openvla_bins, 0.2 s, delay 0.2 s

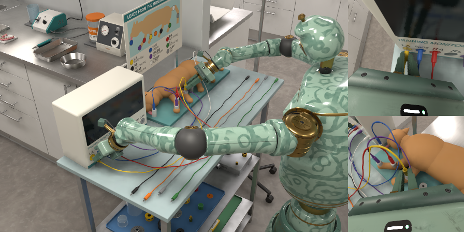R 63 -137 1780, -78 61 14, -29 -55 78, 11. L -276 152 1426, -62 50 60, 59 -21 78, 10. Base. Camera 1003, -2 -81 -58

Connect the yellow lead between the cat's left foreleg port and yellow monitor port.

128 132 131 128 128 128 1 125 126 130 128 128 128 1 128 128 128
